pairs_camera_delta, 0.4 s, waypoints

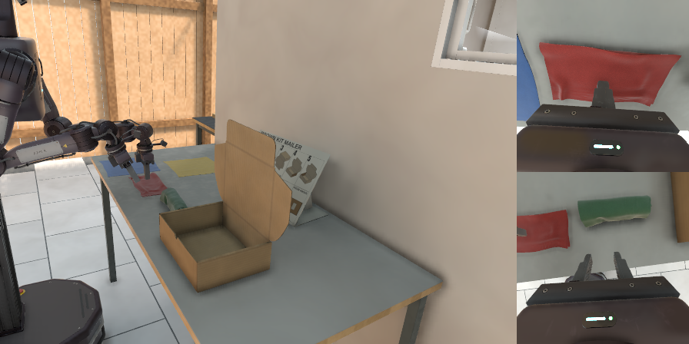R -464 18 1381, 32 80 51, 48 33 -82, 40. L -503 20 1661, -3 93 36, 49 33 -81, 0. Base. Camera 1461, 6 -94 -34

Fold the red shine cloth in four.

R: position x=+0 y=+0 z=+0 | L: position x=+0 y=+8 z=+3 | base forward=+0 left=+0 turn_left=+0.0
